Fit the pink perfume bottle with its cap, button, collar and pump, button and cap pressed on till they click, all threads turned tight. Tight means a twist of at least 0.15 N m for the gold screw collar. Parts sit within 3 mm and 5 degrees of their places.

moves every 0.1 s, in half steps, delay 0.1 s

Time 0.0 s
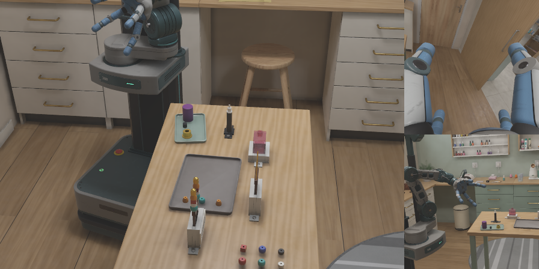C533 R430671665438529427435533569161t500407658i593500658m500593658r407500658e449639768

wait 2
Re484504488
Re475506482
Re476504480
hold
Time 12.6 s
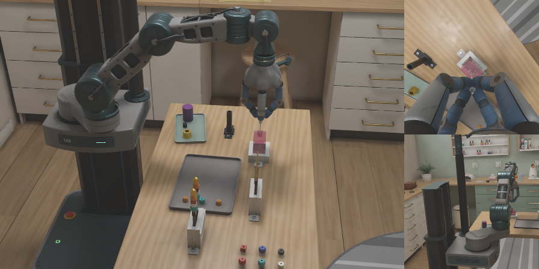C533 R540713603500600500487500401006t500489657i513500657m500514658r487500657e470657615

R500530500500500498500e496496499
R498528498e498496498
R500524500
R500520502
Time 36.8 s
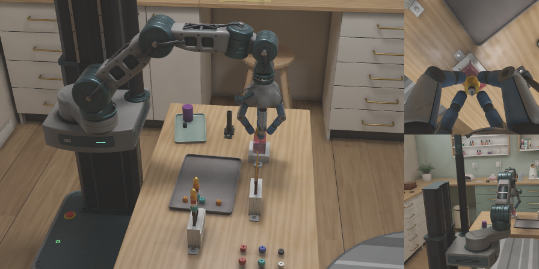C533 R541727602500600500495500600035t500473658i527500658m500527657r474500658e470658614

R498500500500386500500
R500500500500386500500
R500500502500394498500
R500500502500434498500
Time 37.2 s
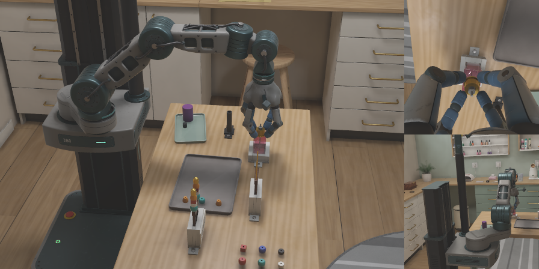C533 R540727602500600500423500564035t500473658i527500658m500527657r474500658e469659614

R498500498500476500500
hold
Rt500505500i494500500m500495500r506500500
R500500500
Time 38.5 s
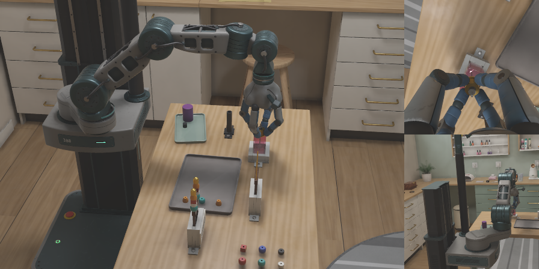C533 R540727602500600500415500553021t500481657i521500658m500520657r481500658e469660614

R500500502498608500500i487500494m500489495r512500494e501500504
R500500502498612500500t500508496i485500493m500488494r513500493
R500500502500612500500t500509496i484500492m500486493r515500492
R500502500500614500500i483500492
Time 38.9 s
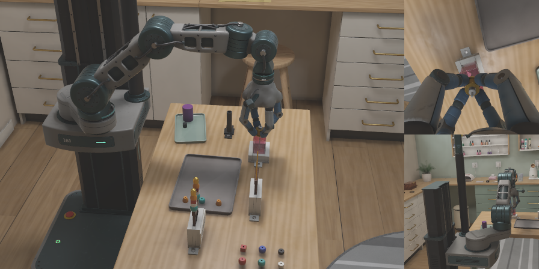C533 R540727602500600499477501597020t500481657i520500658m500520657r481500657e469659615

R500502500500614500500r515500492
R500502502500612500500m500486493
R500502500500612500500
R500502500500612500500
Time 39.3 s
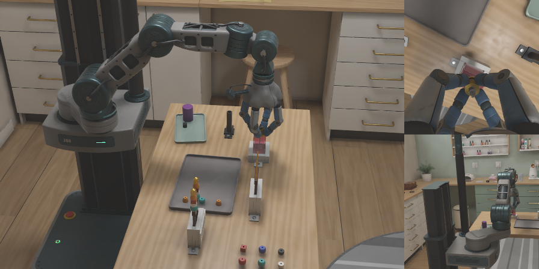C533 R540727602500600500556501583020t500481657i520500658m500520657r482500657e469658615

R502502502500614500500
R502502502500614500500
R502502500500612500500
R500502500500612498500
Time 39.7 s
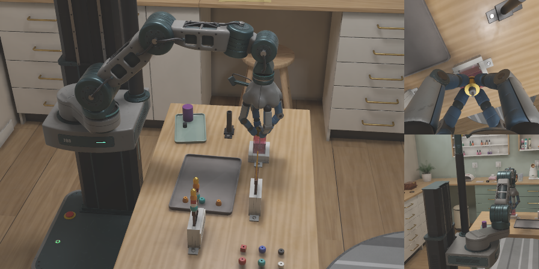C533 R540727602499600500599501514020t500481657i520500658m500520657r482500657e470657616

R500502500500614498500
R502502502500614500500
R502502500500612500500
R502502500500612500500
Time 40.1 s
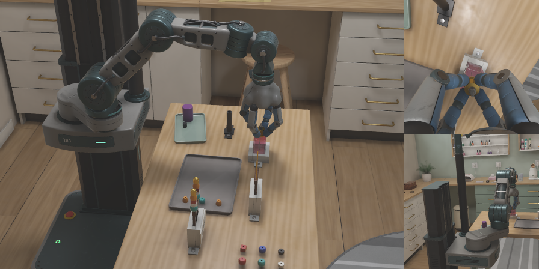C533 R540727602500600500577500436020t500481657i520500658m500520657r481500657e470655616

R500502500500614500500
R500502500500614500500
R500502500500612498500
R500502500500612498500
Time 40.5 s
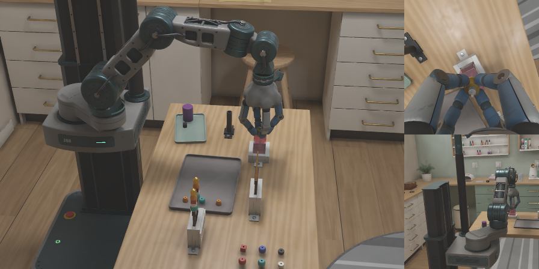C533 R540727602500600500505500400020t500481657i520500658m500520657r481500657e471653618

R502502502500614500500
R502502502500614500500
R500502500500612500500
R500502500500612500500
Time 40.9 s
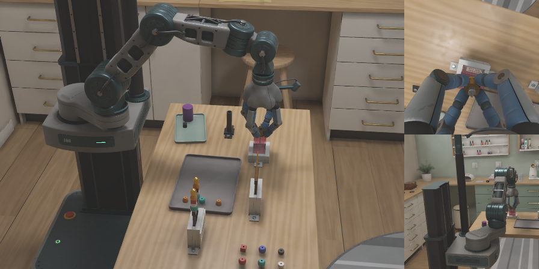C533 R540728602500600500430500429020t500481657i520500658m500520657r481500657e471652619

R500502500500614500500e501498504
R500502500500606500500
R500502500500566500500
R500500500500526500500
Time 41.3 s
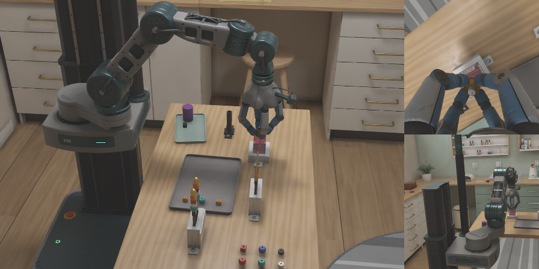C533 R540728602500600500400500498020t500481657i520500658m500520657r481500657e471651621

hold
hold
Rt500506498i489500495m500491496r510500496
R500498500500492500500t500502499i496500498m500497498r503500498
R500496500500454500500t500499500i501500500m500501500r499500500
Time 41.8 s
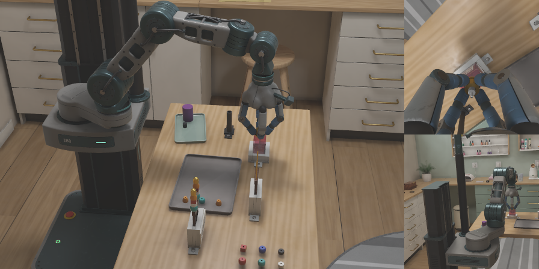C533 R540728602500600500400500503020t500481657i520500658m500520657r481500657e471651621

R500498500500412500500t500497500i503500500m500503500r497500500
R500498500500390500500t500495500i505500500m500505500r495500500
R500500500500386500500t500494500i505500499m500506500r494500500
R500500500500386500500t500496500
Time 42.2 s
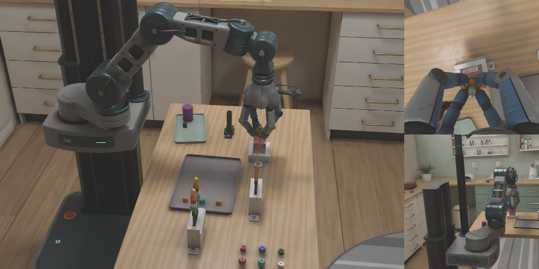C533 R540727602500600500412500452027t500478657i524500658m500524657r478500658e471651620

R500500500500388500500i501500499m500501500
R500500500500388500500
R500500500500388500500
R498500500500386500500
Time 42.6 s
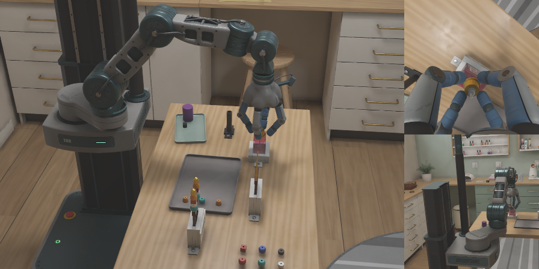C533 R541727603500600500477500403035t500474657i527500657m500527657r474500658e471653619

R498500500500386500500
R500500500500388500500
R500500500500388500500
R500498500500388500500
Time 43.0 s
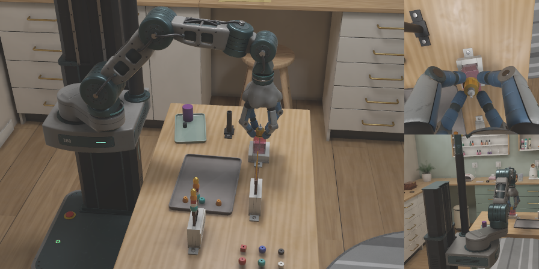C533 R540727603500600500556500417034t500474657i526500657m500527657r474500658e470654617

R500498500500388500500
R500500500500386502500e499514494
R500500500500386502500
R498500500500388500500
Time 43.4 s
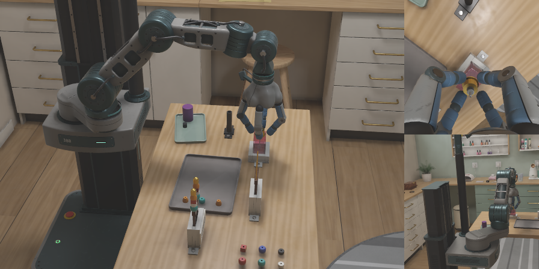C533 R540727602500600500599500486034t500474657i526500657m500527657r474500658e470656616

R500500502500388500500
R500500500500388500500
R500500500500386500500
R500500500500386500500
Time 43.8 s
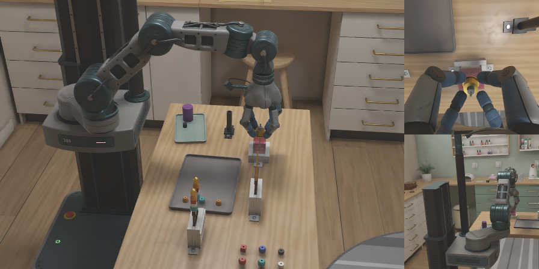C533 R540727602500600500578500563034t500474657i526500657m500527657r474500658e470657615

R500500500500388500500
R500500500500388500500
R500500500500388500500
R500498500500388500500
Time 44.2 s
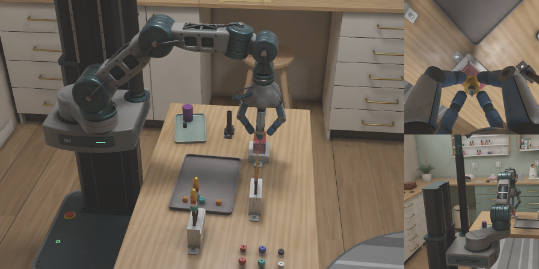C533 R540727602500600500506500600034t500474657i526500657m500527657r474500658e470658615

R500500500500386500500
R498500500500386500500
R498500500500394500500
R500500502500434498500
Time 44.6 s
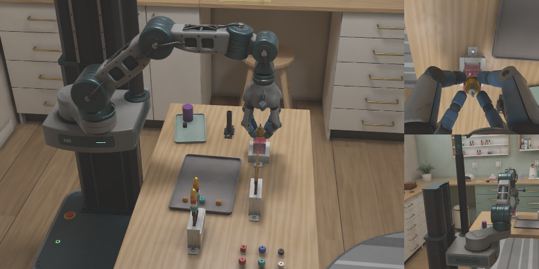C533 R540727602500600500430500571034t500474657i526500657m500527657r474500658e470659614

R500500500500476498500
hold
Rt500505500i496500500m500496500r505500500
hold
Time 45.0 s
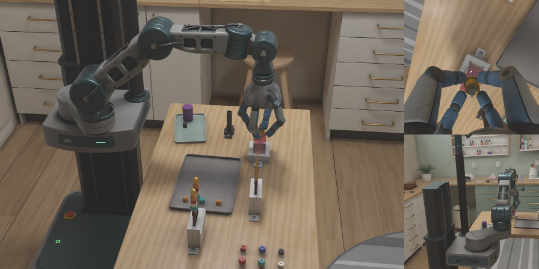C533 R540727602500600500412500547034t500474657i526500657m500527657r474500658e469659614

Rt500505500i496500500m500495500r505500500
Rt500505500i496500500m500495500r505500500
Rt500505500i496500500m500495500r505500500
Rt500501500i501500500m500501500r505500500
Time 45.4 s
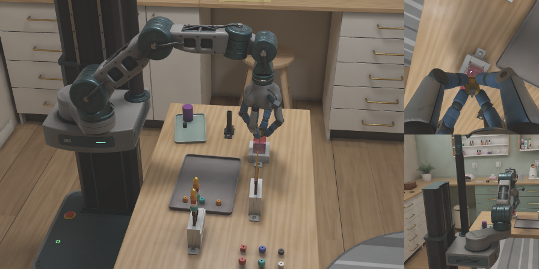C533 R540727602500600500412500548024t500480658i523500657m500522658r479500658e469659614

Rt500504498i494500497m500493497r506500497
Rt500511494i483500492m500482491r516500491
Rt500514492i479500489m500478488r520500488
Rt500513493m500479489
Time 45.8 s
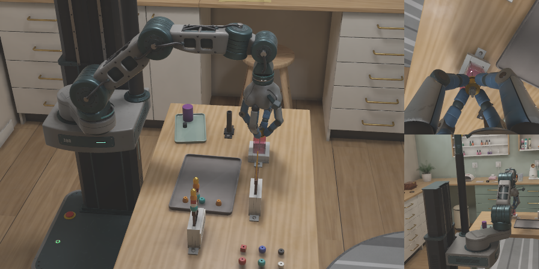C533 R540727602500600500412500548021t500481657i522500657m500521657r482500657e469659614

R500500500500506500500
R500500500500544500500i480500490
R500500500500584500500i479500489m500479488r519500489e502500500
R500500502500604500500t500514493i478500488m500477487r521500488
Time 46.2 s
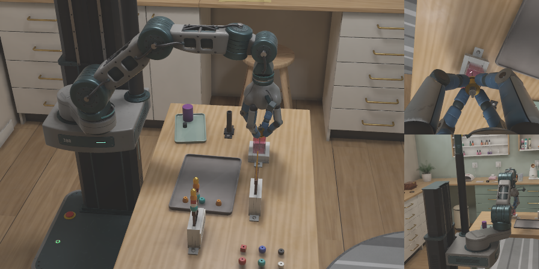C533 R540728602500600500424500565020t500482657i521500657m500520657r482500657e469659614

R500500502500606500500t500516492i475500486m500475486r524500486
R500500502500606500500t500518490i473500484m500473484r526500484
R500502502500608502500e502502502
R500502500500608502500
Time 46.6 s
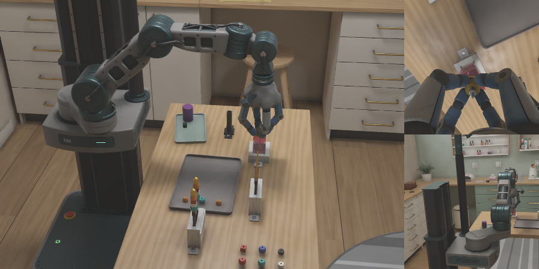C533 R540728602500600500492500600019t500482657i521500657m500520657r482500657e469658614

R500502500500608500500
R500502502500608500500
R500502502500606500500
R500502502500606500500
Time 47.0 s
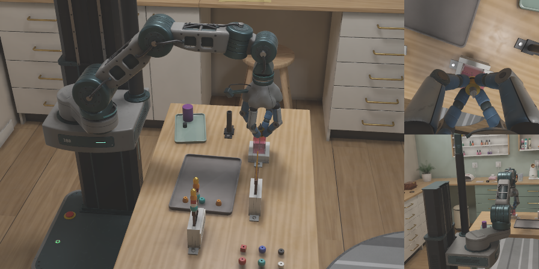C533 R540728602500600500566500575019t500482656i521500657m500520657r483500657e470658615

R500502502500608500500
R500502502502608500500
R502502502502608500500
R502502500500606500500
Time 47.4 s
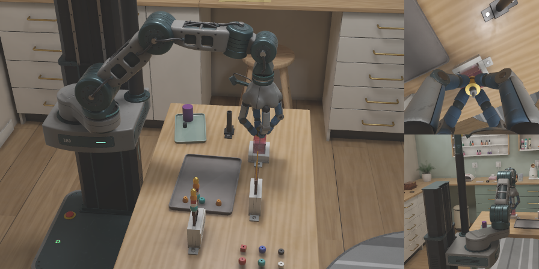C533 R540728602500600500600500506019t500482656i521500657m500520657r483500657e470656616

R502502500500606500500
R502502500500608500500
R502502502500608500500t500517491m501472484
R502502502500608498500m501473484
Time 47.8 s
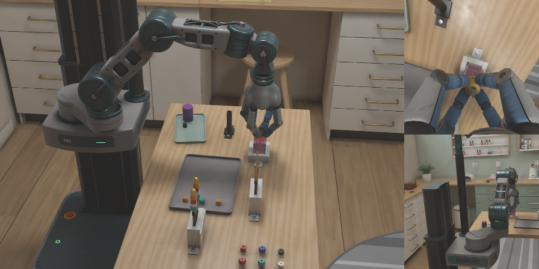C533 R540728602499600500581500441019t500482656i521500657m500520657r483500657e470655617

R502502502500606498500m501472483
R502502500500606500500m501472483e500498502
R502502500500608500500m501472484
R500502500500608500500m501472484
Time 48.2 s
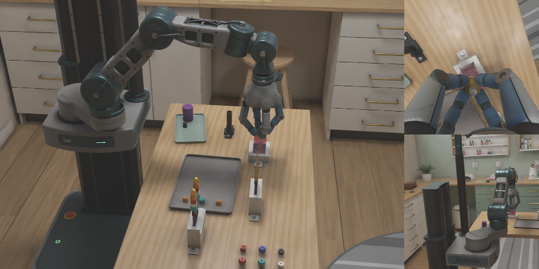C533 R540728602500600500516500401019t500482656i521500657m500520657r482500657e470653618

R500502500500608498500m501472483
R502502500500608498500m502473484
R502502500500608500500m502472483
R502502498500608500500m502472483
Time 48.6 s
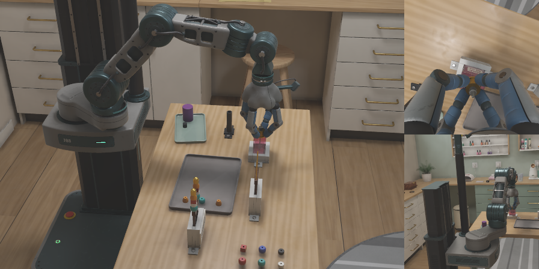C533 R540728603500600500434500425019t500483656i521500657m500521657r483500656e471652619

R501500496500602500500t500515492m502471483r524501485
R498500498500566500500i472501484m502471483r524501485
Ri473501484m502471483r525501485
Ri472501484m502471483r524501486
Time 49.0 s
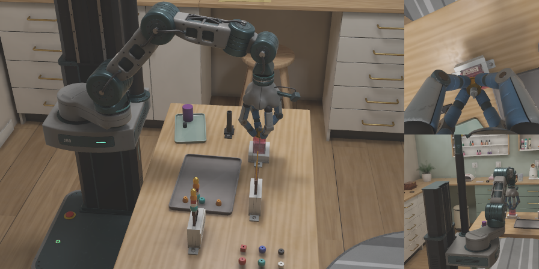C533 R541728603500600500404500473019t500484656i521500657m500522657r484500656e471651620

R498500498500502500500i472501484m502470483r523501486
Rt500510495i478501489m502477488r518501490
R498498498t500503499i492500497m501492497r506500497
R498498500500496500500t500499500i501500500m500501500r499500500
R498498500500460500500t500497500i503500500m500503500r497500500
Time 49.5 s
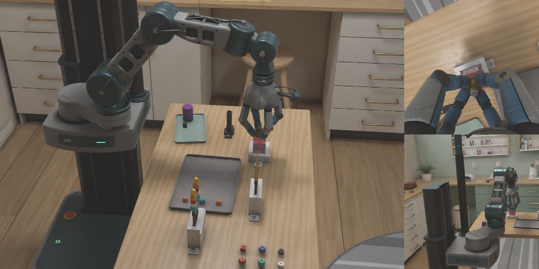C533 R540728603500600500404500474019t500484656i522500657m500522658r484500656e471651620

R500498500500420500500t500495500i505500500m500504500r495500500
R500500500500400500500t500492500i505500499m500504499r492500500
R500500500500396498500t500493501i502500500m500502499r492500501
R500500500500394498500i499500500m500500499
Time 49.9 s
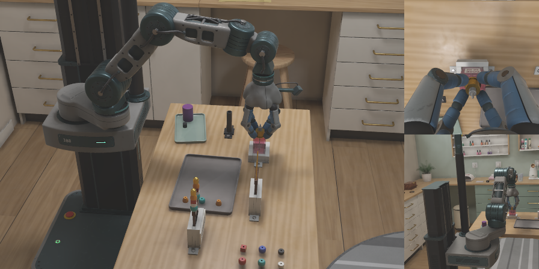C533 R540728602500600500427500432030t500478656i527500657m500527658r478500657e471652620

R500498500500394500500m500499500r498500501
R500500500500396500500i499500500
R500500500500396500500e498512489
R500500500500396500500
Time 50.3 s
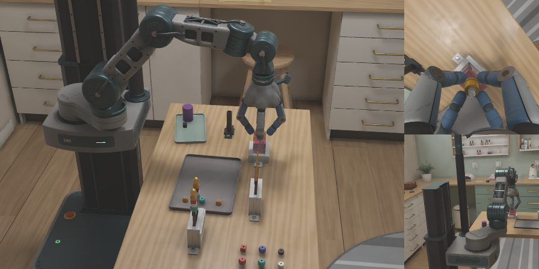C533 R540728602500600500495500400034t500474657i526500657m500527657r473500658e470653618

R500500500500402500500
R500500500500438500500
hold
hold
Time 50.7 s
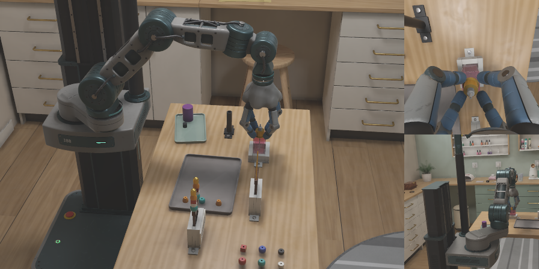C533 R540728602500600500556500417034t500474657i526500657m500527657r473500658e470654617

Rt500504501i495500500m500495500r505500500
hold
Rt500505500i495500500m500495500r506500500
Rt500506500i495500500m500495500r501500500
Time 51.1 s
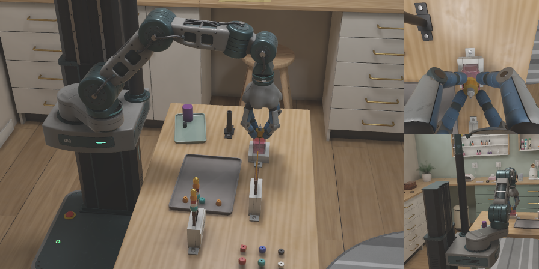C533 R540728602500600500557500418030t500476658i524500657m500524658r475500658e470654617

Rt500506500i495500500m500495500
Rt500500499i495500500m500499500
Rt500505497i495500497m500494497r507500497
Rt500512494i486500492m500483491r517500492
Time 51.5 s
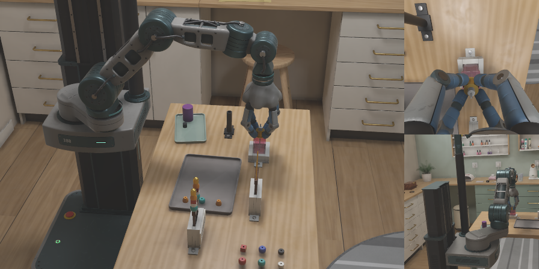C533 R540728602500600500557500418022t500480659i519500658m500521658r477500658e470654617

R500500500500506500500t500516493i481500489m500478488r522500489
R500500500500544500500
R500498500500586500500i481500490
R500500500500608500500t500515492i479500488m500477487r522500488
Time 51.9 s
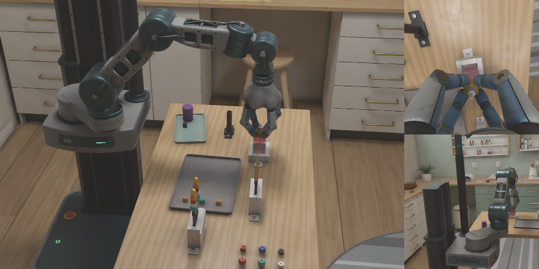C533 R540728602500600500538500408020t500481657i518500657m500520657r479500657e470654617

R500500500500612500500t500517491i477500486m500474485r525500486
R498500500500612500500t500518490i477500486m500471483r530500483
R498500500500606500500i476500485m500470482
R498500502500568500500i477500486m500471483
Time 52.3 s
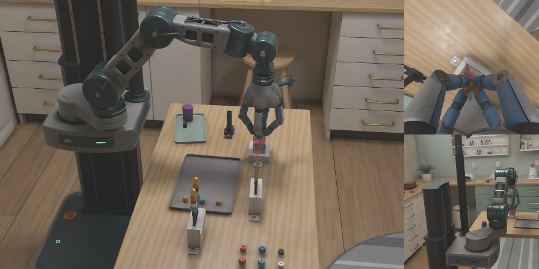C533 R541728602501600500461500408018t500484656i515500656m500521658r477500658e471653618

R496502501500528500500i479500487m500470482r531500482
Rm499470482r532500481
R498500502
Rt500513494i482501490m499477488r523501488
Rt500504498i494500497m500492497r508500497
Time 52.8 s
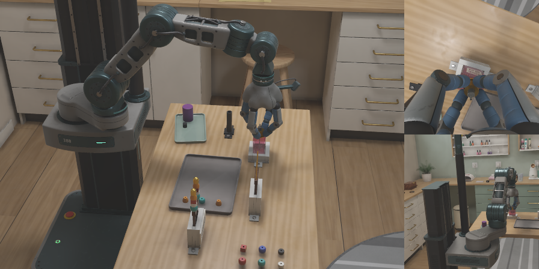C533 R541728602500600500443500418019t500483656i516500656m500521658r479500658e471652619

Rt500499500i501500500m500501500r499500500
Rt500497500i503500500m500503500r497500500
Rt500495500i504500500m500505500r495500500
Rt500491500i508500500m500506499r493500499
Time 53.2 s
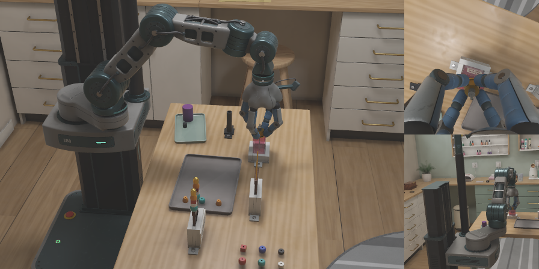C533 R540728602500600500442500418025t500480657i520500657m500524658r476500658e471652619

Rt500493500i509500500r496500499
Ri506500501m500502500r499500500
Rt500499501i502500501r501500500
R500500500m500499500
